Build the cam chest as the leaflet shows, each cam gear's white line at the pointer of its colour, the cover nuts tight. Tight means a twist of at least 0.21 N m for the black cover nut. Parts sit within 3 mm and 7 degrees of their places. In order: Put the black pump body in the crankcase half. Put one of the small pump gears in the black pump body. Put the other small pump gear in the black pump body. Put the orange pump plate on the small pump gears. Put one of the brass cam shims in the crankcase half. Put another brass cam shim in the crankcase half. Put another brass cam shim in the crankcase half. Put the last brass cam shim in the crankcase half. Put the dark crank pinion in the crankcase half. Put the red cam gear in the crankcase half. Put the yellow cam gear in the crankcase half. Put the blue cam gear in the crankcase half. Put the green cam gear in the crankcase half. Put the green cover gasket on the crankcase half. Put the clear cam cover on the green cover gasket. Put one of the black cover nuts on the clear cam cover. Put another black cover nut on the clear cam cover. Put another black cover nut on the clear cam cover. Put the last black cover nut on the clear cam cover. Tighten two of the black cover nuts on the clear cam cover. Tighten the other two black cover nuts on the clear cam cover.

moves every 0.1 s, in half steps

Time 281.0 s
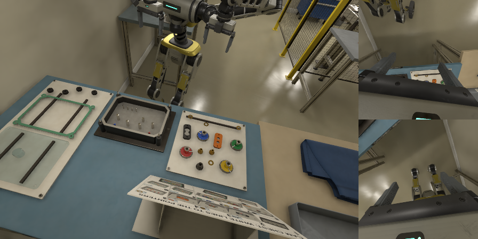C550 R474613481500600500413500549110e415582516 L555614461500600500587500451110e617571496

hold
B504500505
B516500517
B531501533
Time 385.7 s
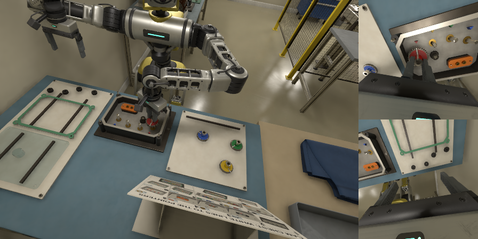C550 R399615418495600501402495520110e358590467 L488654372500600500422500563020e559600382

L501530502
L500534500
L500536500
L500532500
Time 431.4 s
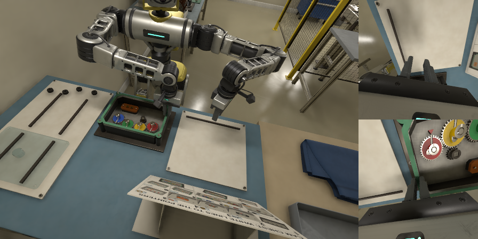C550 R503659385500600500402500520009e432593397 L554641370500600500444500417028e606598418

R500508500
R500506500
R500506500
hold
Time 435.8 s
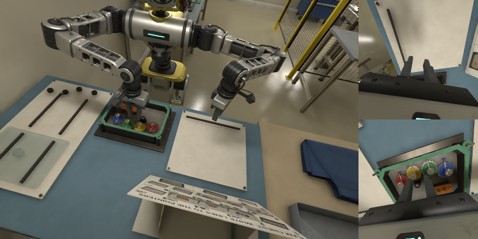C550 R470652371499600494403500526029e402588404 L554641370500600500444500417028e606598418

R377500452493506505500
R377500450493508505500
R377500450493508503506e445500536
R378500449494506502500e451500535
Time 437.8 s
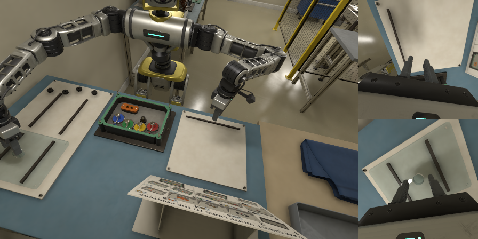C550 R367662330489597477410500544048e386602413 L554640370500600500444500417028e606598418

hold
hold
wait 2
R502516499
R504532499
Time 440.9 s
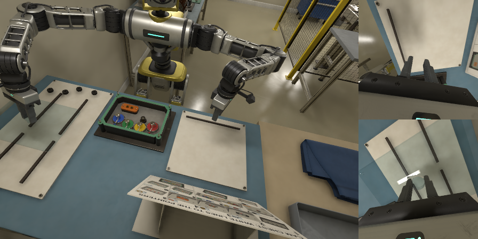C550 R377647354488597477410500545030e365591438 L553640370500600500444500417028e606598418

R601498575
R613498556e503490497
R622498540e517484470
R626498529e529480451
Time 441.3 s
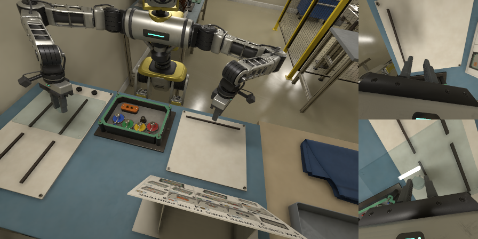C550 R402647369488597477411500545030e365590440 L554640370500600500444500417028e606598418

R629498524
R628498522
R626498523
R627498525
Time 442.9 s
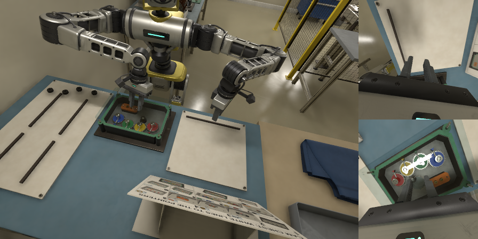C550 R469650382489597478410500544030e405584404 L554641370500600500444500417028e606598418

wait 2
R500500500
R501506502
R501508502
R501506502
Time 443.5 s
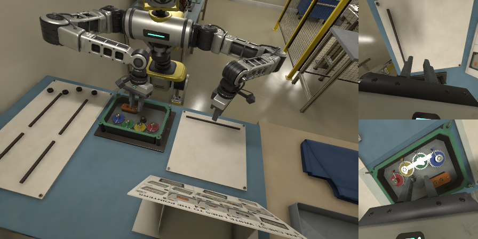C550 R469651382489597478410500544030e405584404 L554641370500600500444500417028e606598418

R500504500
R500504500
R500508500
R500510500
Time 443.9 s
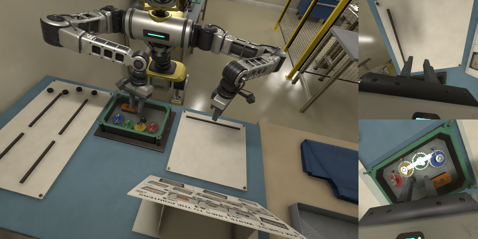C550 R469653382489597478410500544030e405585403 L554641370500600500444500417028e606598418

R501510502
R501510502
R501508502
R500506500
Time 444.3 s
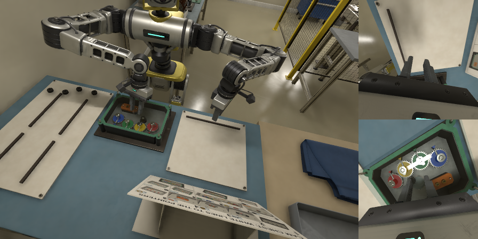C550 R469656382489597478410500544030e405587403 L554641370500600500444500417028e606598418

R500506500
R500508500
hold
hold
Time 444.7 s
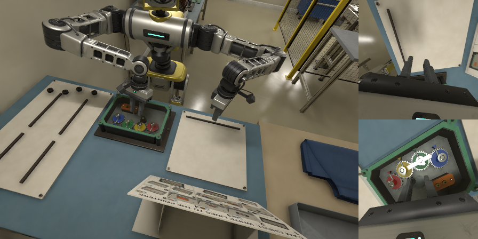C550 R469658382489597477410500544030e405588403 L554640370500600500444500417028e606598418

R500502500500500500514
R500502500500500500511
hold
hold
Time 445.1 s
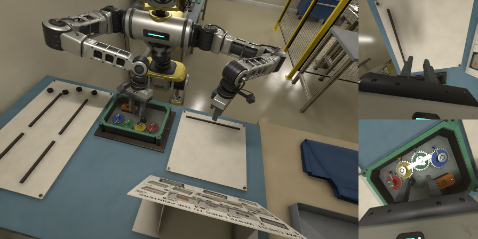C550 R469658382489597477410500544041e405588403 L554641370500600500444500417028e606598418

R500498500
R498480501
R493464503
R461466515501502497500
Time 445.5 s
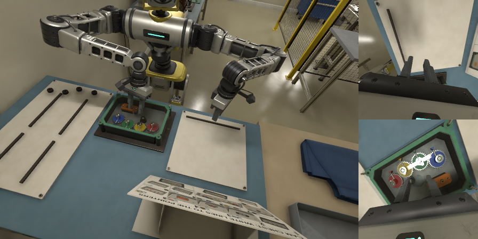C550 R467653382489597477410500544041e404586404 L554641370500600500444500417028e606598418

R424478526505506496500
R393490534507508495500
R382496538507508495500
R379500541507508495500e389508597
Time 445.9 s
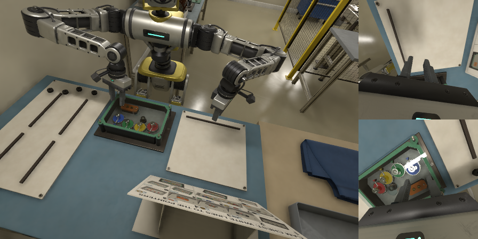C550 R448651389491598481413501549041e383586416 L554641370500600500444500417028e606598418

R377502542507508495500e397510613
R377502542507508497500
R377500542507510497500
R376500540507510497500
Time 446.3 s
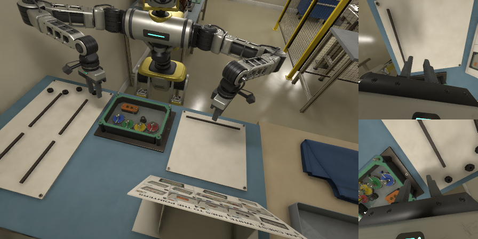C550 R419651399494599487416502555041e364590442 L554641370500600500444500417028e606598418

R376500540507508497500
R376502540507508497500
R376502540507508497500
R376500540507508497500
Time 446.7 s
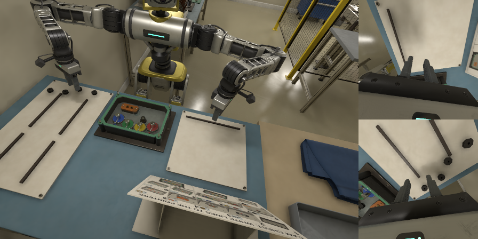C550 R393651407497600492420502560041e357598471 L554641370500600500444500417028e606598418

R374500541507510497503
R374500541507510497500
R376504540507508497500
R386518538506508500496e512518544
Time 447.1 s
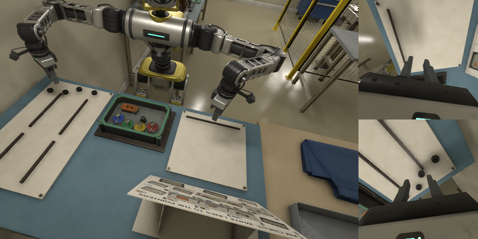C550 R367652416500600497424502565044e359603488 L554640370500600500444500417028e606598418

R399536534506508500500e509516529
R427558521
R454572513503502501500
R477562507503502501500
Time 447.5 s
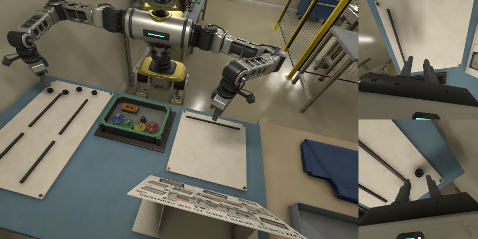C550 R353664421500600500426500567040e360605492 L554641370500600500444500417028e606598418

R490542502
R498524501
R500510500
R500504500
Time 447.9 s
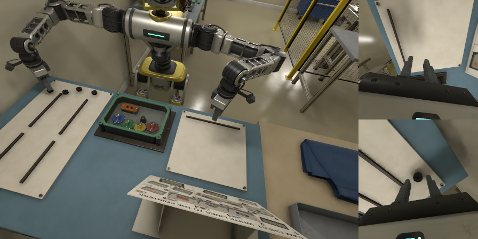C550 R353669421500600500426500568040e360605492 L554641370500600500444500417028e606598418

hold
hold
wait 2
R502510499500504500500
R502522499500506500500
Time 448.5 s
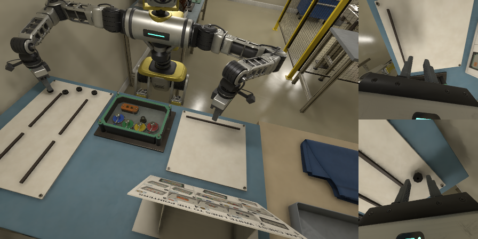C550 R353670421500600500427500568040e360605492 L554640370500600500444500417028e606598418

R500526500
R500522500
R502516499
R502508499
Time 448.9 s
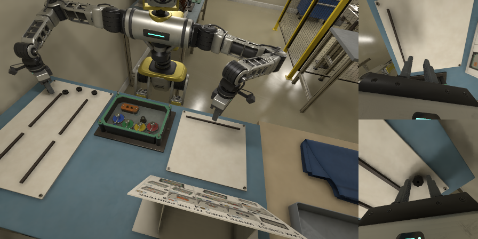C550 R353674421500600500428500569040e360604491 L554640370500600500444500417028e606598418

hold
hold
R500500500500500500478
hold
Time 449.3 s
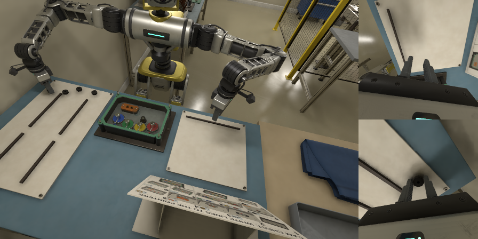C550 R353675421500600500428500569025e360604491 L554641370500600500444500417028e606598418

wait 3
R500500500500500500492
hold
hold
R500482500
R500460500
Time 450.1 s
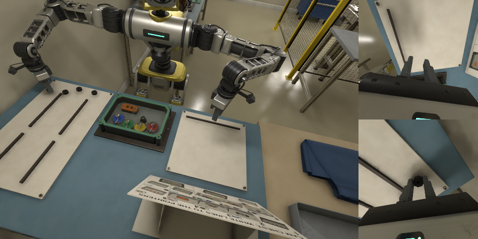C550 R353672420500600500428500569025e360604491 L554641370500600500444500417028e606598418

R506432498
R516414492500496500500e501504502
R544410479500488500500e496502484
R571420467500480500500
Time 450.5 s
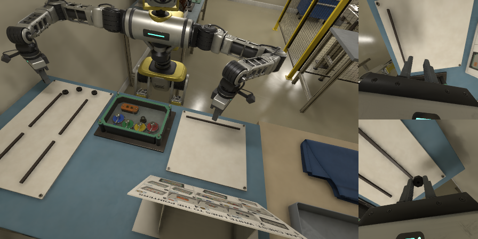C550 R359655417500600499424500565025e360605491 L554640370500600500444500417028e606598418

R593448457502474499500
R606478452502472499500
R611494450500470500500
R613498449499468498500
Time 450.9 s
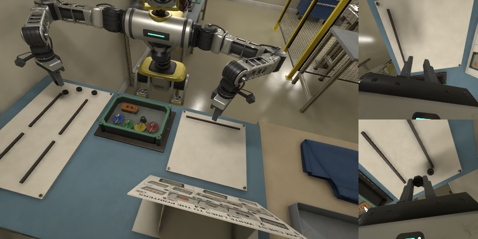C550 R382650407499600500412499547025e357600477 L554641370500600500444500417028e606598418

R614500446499468498500
R613502447499470498500e509466398
R613500449499470498500
R613498449499470498500
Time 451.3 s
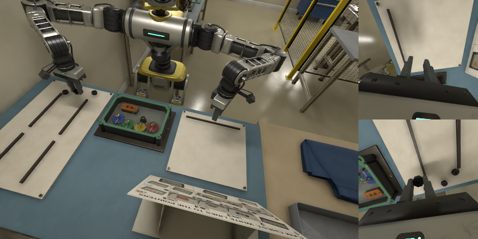C550 R406650396500600500403500526025e359593455 L554640370500600500444500417028e606598418

R613500447499470498500
R613502447500470500500e554476388
R613500447500468500500e566476392
R613498447499468498500e575482399
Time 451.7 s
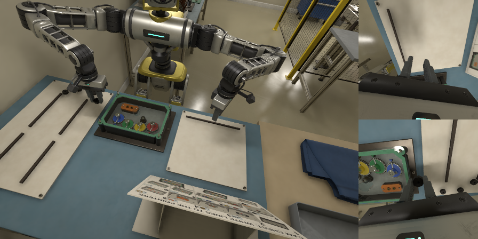C550 R427650386499600501400499506025e371588430 L554641370500600500444500417028e606598418

R613498447497470499500
R613500449497470499500
R613502449499468498500
R613500447499468498500
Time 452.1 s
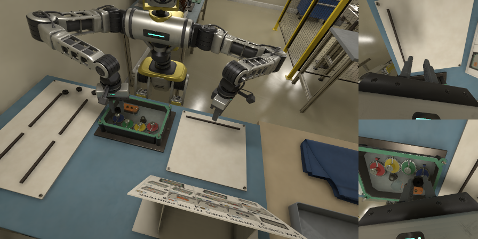C550 R452650375500600501401500483025e390587411 L554640370500600500444500417028e606598418

R612500445499470498500
R612500445497470499500e610500452
R611500448498470501500e616506461
R609500448498470501500e619512470
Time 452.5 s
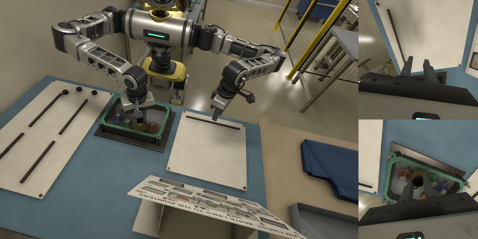C550 R479650363500600501409500459025e414588400 L554640370500600500444500417028e606598418

R598504453497472499500
R583506458497476499500
R556508468497484499500
R533510479500490500500
